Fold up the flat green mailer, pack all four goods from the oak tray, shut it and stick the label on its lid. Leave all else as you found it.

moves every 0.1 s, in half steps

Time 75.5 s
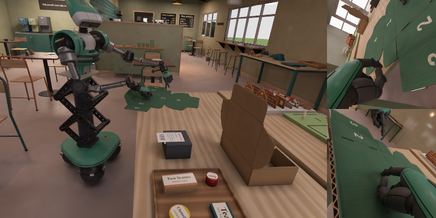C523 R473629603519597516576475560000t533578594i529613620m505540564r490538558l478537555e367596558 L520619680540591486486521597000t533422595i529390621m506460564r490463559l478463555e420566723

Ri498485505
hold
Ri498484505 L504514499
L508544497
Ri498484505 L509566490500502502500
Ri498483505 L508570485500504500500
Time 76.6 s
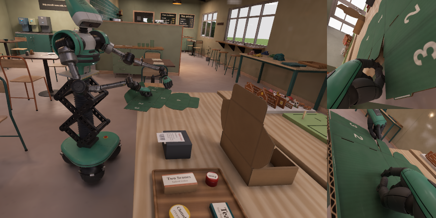C523 R473629603520597516576475560000t533578594i528610621m505540564r490538558l478537555e367596558 L520629675540591486487521597000t533422595i527395623m506460564r490463559l478463555e422569713

L498462478i502496498
L500456478505502503500e502482522
L500448476511500508500i502496498e509470517
L498444466516500512500i501496498e515464508
Ri499483505 L496442454518502513500
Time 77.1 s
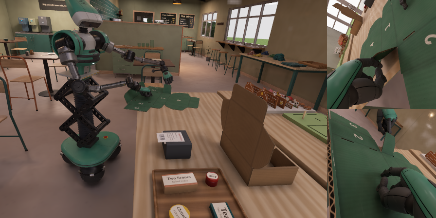C523 R473629603520597516576475560000t533578594i528610621m505540564r490538558l478537555e367596558 L519617667535594493487512598000t533422595i530389621m506460564r490463559l478463555e423564718

L495448446523502515500
L494454438523500516500i500499500
L491470431521500515500
L490490427516500510500i499499500
L488510429509500507500i499500500
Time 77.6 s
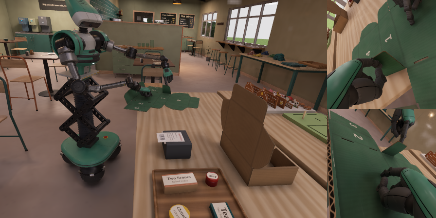C523 R473629603520597516576475560000t533578594i529610621m505540564r490538558l478537555e367596558 L516609651524597509488494599000t533422595i529390621m506460564r490463559l478463555e430556708

Ri499483504 L490526437
L490538449
L492542463
L499526484i501499500
L506490511
